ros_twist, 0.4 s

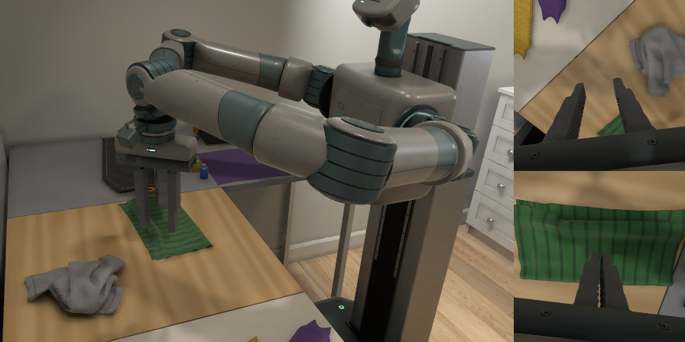R 565 -157 829, 0 0 -100, 2 -100 0, 4. L 642 158 960, 0 -1 -100, 84 -55 0, 42. Base. Camera 804 915 1423, -38 -82 -42, -92 40 6

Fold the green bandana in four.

right_twist: {linear: {x: -0.002, y: 0.003, z: -0.002}, angular: {x: 0.00, y: 0.00, z: 0.04}}
right_gripper: {position: 0.007}
left_twist: {linear: {x: 0.003, y: 0.005, z: 0.000}, angular: {x: 0.00, y: 0.00, z: -0.02}}
left_gripper: {position: 0.042}
cmd_vel: {linear: {x: 0.000, y: 0.000}, angular: {z: 0.000}}
